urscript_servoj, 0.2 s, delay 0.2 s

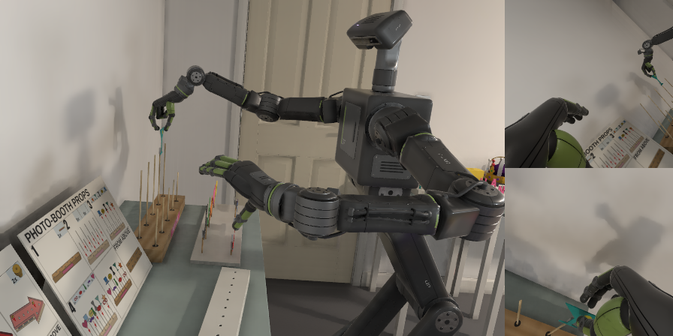R joints 80 38 -51 56 57 -73 20, 688 -353 1103, 3 11 -99, 99 -15 2, 17, tips 15 31 124, 24 63 126, 7 63 126, -10 40 64, -21 39 58. L joints -28 73 30 90 163 -54 -88, 446 423 1107, 55 -56 -62, -43 44 -79, 96, tips 15 12 123, 21 -106 124, 4 -106 125, -13 -107 122, -28 -104 102. Torso joints 470. Base. Camera 452 1234 1371, -6 -97 -24, -100 5 8
servoj([1.3977, 0.6662, -0.8941, 0.9723, 0.9979, -1.2787, 0.3525]) # right
rq_move(209) # right
set_thumb([0.015, 0.031, 0.124]) # right
set_index([0.024, 0.063, 0.126]) # right
set_middle([0.007, 0.063, 0.126]) # right
set_ring([-0.010, 0.040, 0.064]) # right
set_little([-0.021, 0.039, 0.058]) # right
servoj([-0.4896, 1.2692, 0.5320, 1.5718, 2.8368, -0.9460, -1.5277]) # left
rq_move(0) # left
set_thumb([0.015, 0.012, 0.123]) # left
set_index([0.021, -0.106, 0.124]) # left
set_middle([0.004, -0.106, 0.125]) # left
set_ring([-0.013, -0.107, 0.122]) # left
set_little([-0.028, -0.104, 0.102]) # left
set_torso([0.470])
set_base([0.000, 0.000, 0.0000])

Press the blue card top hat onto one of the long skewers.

servoj([1.3740, 0.7460, -0.8735, 1.1946, 0.9979, -1.3755, 0.4580]) # right
set_ring([-0.010, 0.040, 0.065]) # right
set_little([-0.021, 0.039, 0.059]) # right
servoj([-0.4906, 1.2687, 0.5335, 1.5731, 2.8359, -0.9455, -1.5270]) # left
set_base([0.000, 0.000, -0.0005])
